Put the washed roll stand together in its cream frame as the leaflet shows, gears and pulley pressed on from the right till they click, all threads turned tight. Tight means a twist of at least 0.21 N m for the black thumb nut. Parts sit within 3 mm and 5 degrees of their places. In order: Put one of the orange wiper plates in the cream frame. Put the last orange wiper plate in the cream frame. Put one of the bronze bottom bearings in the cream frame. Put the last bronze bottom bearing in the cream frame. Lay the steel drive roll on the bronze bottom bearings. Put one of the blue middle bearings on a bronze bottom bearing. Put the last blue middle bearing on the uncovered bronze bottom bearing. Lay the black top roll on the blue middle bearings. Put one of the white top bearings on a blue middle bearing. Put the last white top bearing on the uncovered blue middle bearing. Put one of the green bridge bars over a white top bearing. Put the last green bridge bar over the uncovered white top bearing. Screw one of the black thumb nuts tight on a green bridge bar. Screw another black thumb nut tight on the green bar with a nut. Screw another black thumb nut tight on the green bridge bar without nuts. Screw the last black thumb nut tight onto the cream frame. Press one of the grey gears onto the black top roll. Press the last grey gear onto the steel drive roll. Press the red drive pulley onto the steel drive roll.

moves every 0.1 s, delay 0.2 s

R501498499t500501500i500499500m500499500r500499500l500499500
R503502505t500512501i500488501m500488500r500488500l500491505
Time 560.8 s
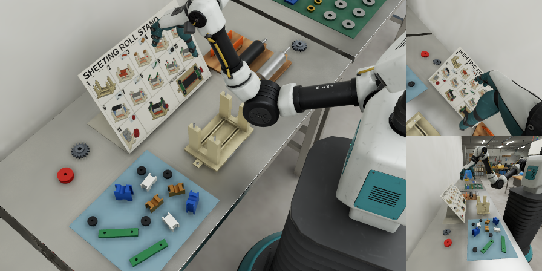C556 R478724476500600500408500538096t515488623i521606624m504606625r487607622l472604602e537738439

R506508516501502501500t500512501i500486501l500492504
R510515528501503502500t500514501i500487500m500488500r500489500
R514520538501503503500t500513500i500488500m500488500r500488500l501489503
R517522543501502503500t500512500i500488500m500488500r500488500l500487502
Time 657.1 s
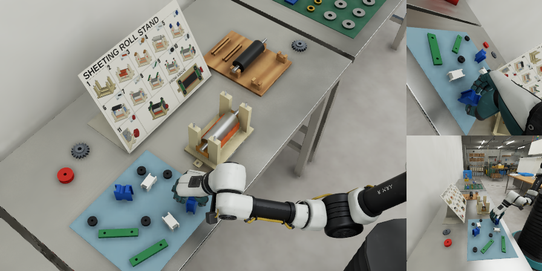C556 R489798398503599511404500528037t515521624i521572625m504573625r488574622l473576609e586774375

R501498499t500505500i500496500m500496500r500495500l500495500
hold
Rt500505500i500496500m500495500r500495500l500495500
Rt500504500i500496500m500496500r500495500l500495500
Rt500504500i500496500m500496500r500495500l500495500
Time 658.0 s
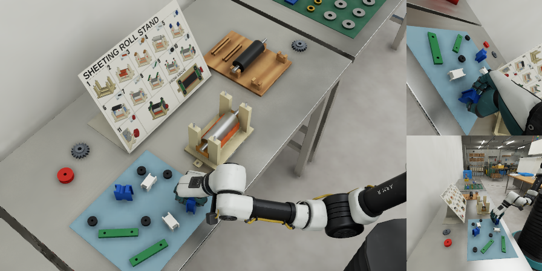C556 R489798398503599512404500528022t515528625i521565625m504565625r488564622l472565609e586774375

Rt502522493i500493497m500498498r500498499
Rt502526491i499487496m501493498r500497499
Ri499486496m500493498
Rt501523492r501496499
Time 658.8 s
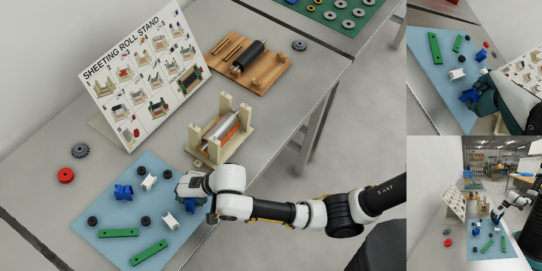C556 R489798398503599511404500528019t516530624i521565625m504564625r488563622l472563609e586774375

R502474506501493499500
R504467513501487498500
R506469518500482497500
R506468521501480497500t500523492r500497499
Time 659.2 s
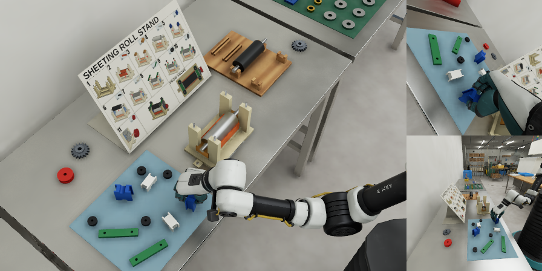C556 R489792400503599513402500522019t516530624i521565625m504564625r488563622l472563609e584773380

R506469521501480497500
R506470520501479497500
R505469520500479497500
R506469520500479497500
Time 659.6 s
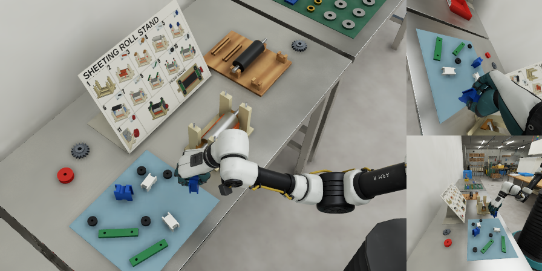C556 R491781409504599515400505494019t516530624i521565625m504564625r488563622l472563609e582768396

R506469520500480497500
R506469521501480497500t499523492
R506470521501480497500
R506472521500479497500
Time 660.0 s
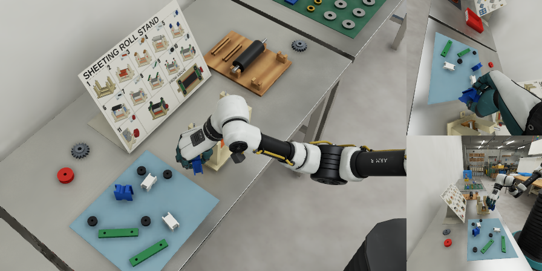C556 R493769417503599517406509466019t516530624i521565625m504564625r488563622l472563609e580758411

R506475521500479497500
R507482524501479497500
R508491525501480497500
R508501527501480497500
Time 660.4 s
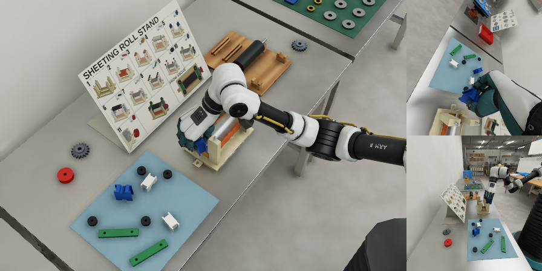C556 R495759426502598519421513440019t516530624i521565625m504564625r488563622l472563609e577748421

R507509527500482497500
R506517521500486498500
R505520513501491498500
R503514505501496499500
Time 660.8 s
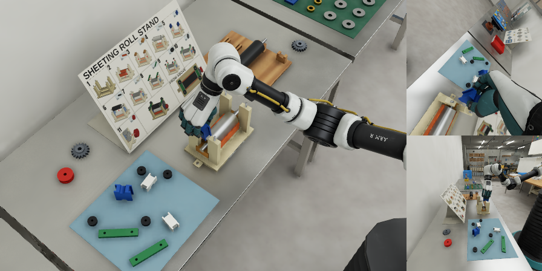C556 R497761438501598520440517422019t516530624i521565625m504564625r488563622l472563609e576742425

hold
Rt498523492m501494498
hold
hold
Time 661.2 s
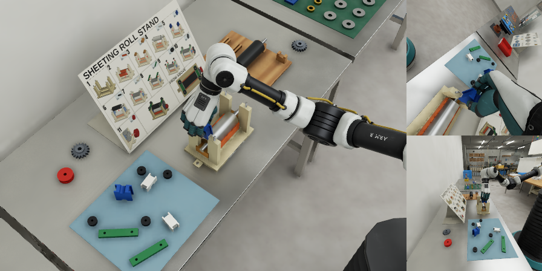C556 R498766440501598521445518418019t516530624i521565625m504564625r488563622l472563609e577742424

hold
hold
R501499498499499500500
R501500498498498500500
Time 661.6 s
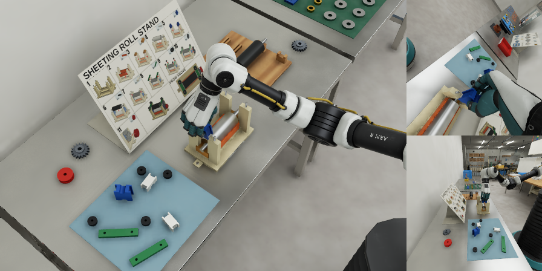C556 R498766440501598521445518419019t515530624i521565625m504564625r487563622l472563609e577742424

R501501499
R501501500
R503500501
R504499501
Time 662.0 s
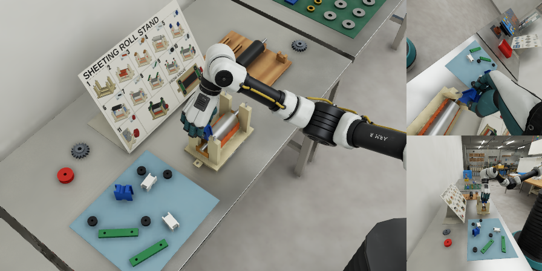C556 R498768440501598519446516417019t515530624i521565625m504564625r487563622l472563609e576742424

R504500502498500502500
R503501502497500503500
R504501502495500504500
R504501502494500505500
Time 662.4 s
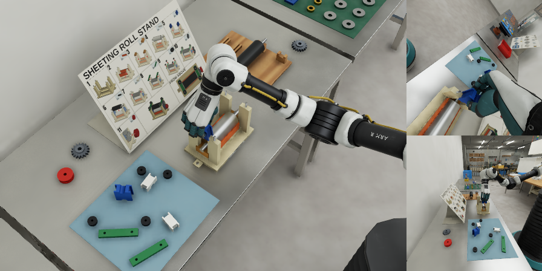C556 R498769441499599516446513417019t515530624i521565625m504564625r487563622l472563609e579742426

R504501502492500506500
R504501502493499506500
R503500501495500504500
R502498500498500502500
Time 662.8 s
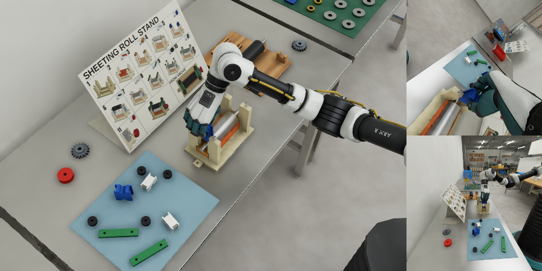C556 R499770442492599507446501416019t515530624i521565625m504564625r487563622l472563609e584741431

R501498499
hold
hold
R501510499t500523492
R501522499
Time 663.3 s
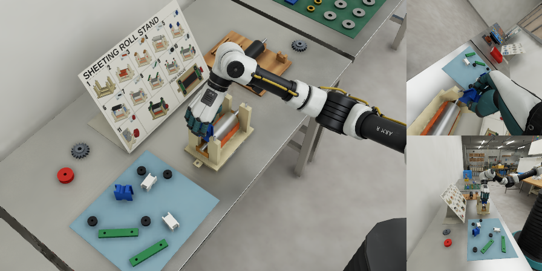C556 R499770442490599505446499416019t515530624i521565625m504564625r487563622l472563609e586741432

R501530498
R502529499
R501523499
R501516499t500517495i500490497m500495499r500497499
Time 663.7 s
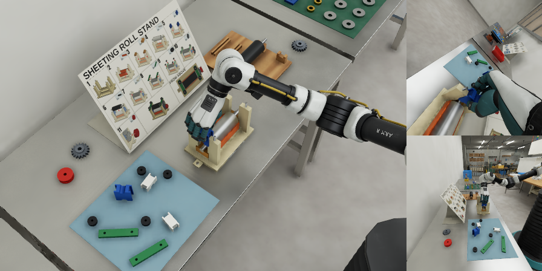C556 R499779442490599505446499416019t515530624i521565625m504564625r487563622l472563609e586745430

R501508499t500506498i500496499m500498499r500499500
Rt500499500i500501500m500501500r500501500l500501500
Rt500497500i500503500m500503500r500504500l500504500
Rt499495500i500505500m500505500r500506500l500506500
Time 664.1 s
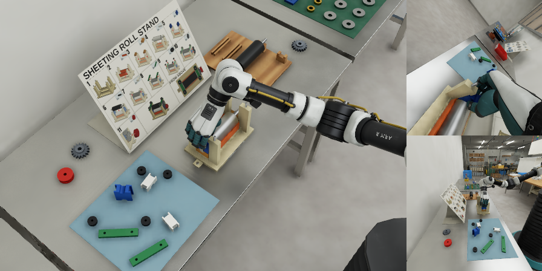C556 R499786442490599505446499416021t515529624i521565625m504565625r487563622l472563609e586746429

Rt499494500i500505500m500505500r500507500l500509500
Rt500496500i500502500m500503500r500504500
Rt500499500
R502495498
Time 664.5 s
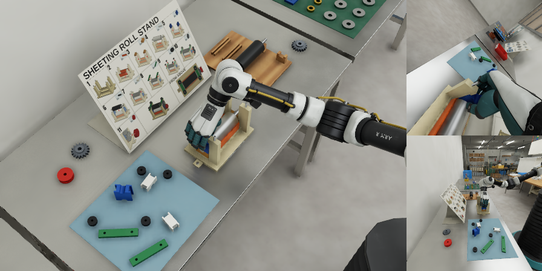C556 R499786442490599505446499416032t515524624i521571625m504570625r487570622l472571609e586746429

R502484498
R501471499
R501457499
R501451499
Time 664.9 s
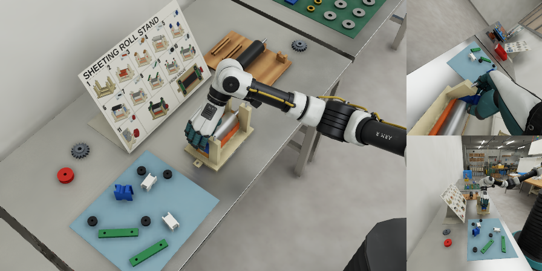C556 R499782442490599505446499416032t515523624i521570625m504570625r487571622l472573609e586745430

R501455499
R501465499
R501480499
R501491499
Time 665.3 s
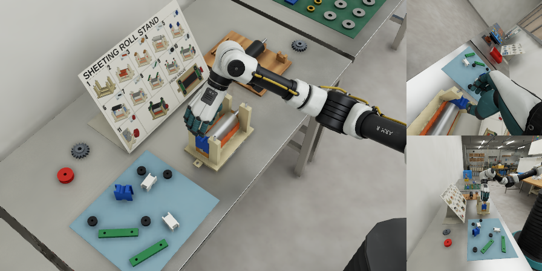C556 R499765442490599505446499416032t515523624i521570625m504570625r487571622l472573609e585739433

hold
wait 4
R502498498
hold
R501498498
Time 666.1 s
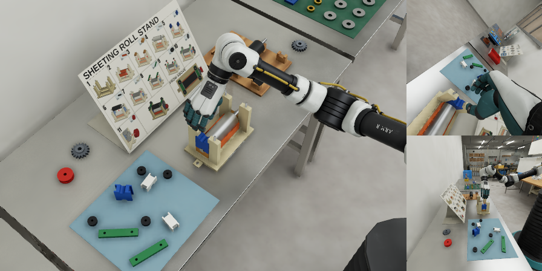C556 R499762442490599505446499416032t515523624i521570625m504570625r487571622l472573609e584738433

hold
hold
hold
B502499500
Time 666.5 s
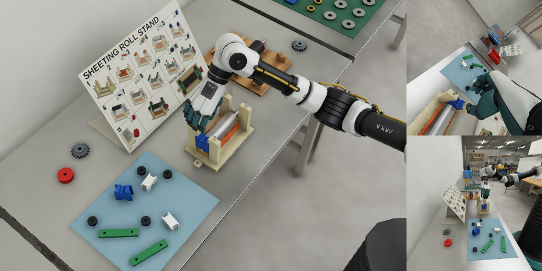C556 R499762441490599505446499416032t515523624i521570625m504570625r487571622l472573609e584738433

B509496500
B519492500
B529487500
B536484499
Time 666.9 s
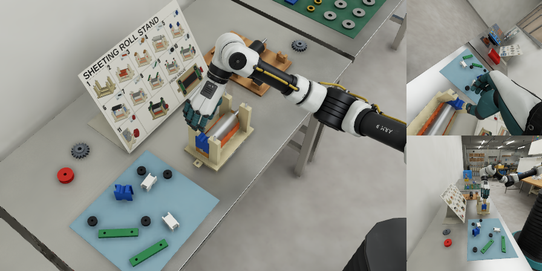C556 R498761442490599505446499416032t515523624i521570625m504570625r487571622l472573609e580738435

B541481499
B543480500
B542481500
B539483500
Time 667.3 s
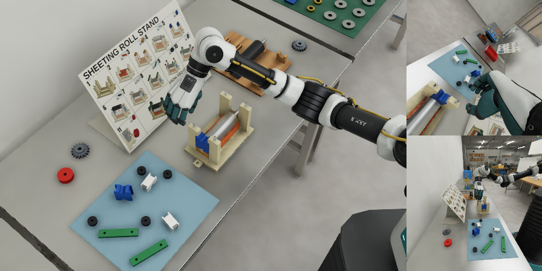C556 R480762450490599505446499416032t515523624i521570625m504570625r487571622l472573609e563738442

B534485500
B527488500
B517492499
B508496500
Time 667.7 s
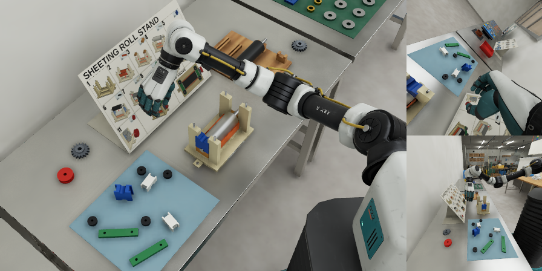C556 R463762456490599505446499416032t515523624i521570625m504570625r487571622l472573609e548738448

hold
hold
hold
hold
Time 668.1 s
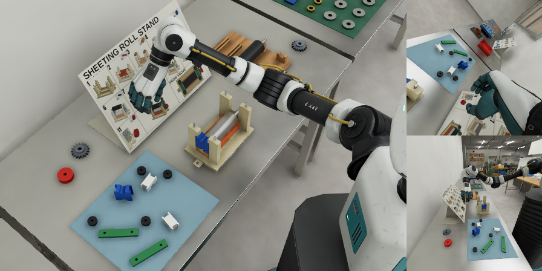C556 R461762457490599505446499416032t515523624i521570625m504570625r487571622l472573609e547738450

hold
hold
hold
hold
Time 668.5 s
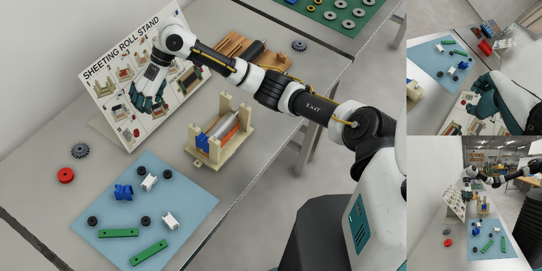C556 R461762457490599505446499416032t515523624i521570625m504570625r487571622l472573609e546739449

R496502486500496500500t500497500i500502500m500503500r500502500l500503500
R490508473500492500500
R484513459501488500500t500498500i500502500m500502500
R481515451501486501500
